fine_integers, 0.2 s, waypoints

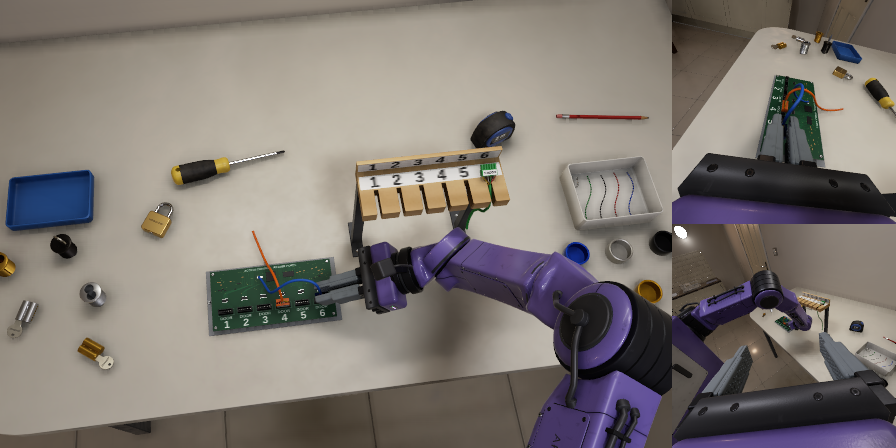R 426 13 433, -12 94 -31, 99 11 -4, 94. L 349 589 57, -55 70 -46, 79 62 1, 10. Camera 107 440 989, 35 19 -92, 52 -86 2
42617,1285,43261,-13566,-14708,-9425,9400,34924,58850,5696,-9088,-18872,-5669,996

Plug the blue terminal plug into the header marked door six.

42556,1298,43282,-13553,-14714,-9425,9400,35036,59033,5359,-9036,-18687,-5582,0
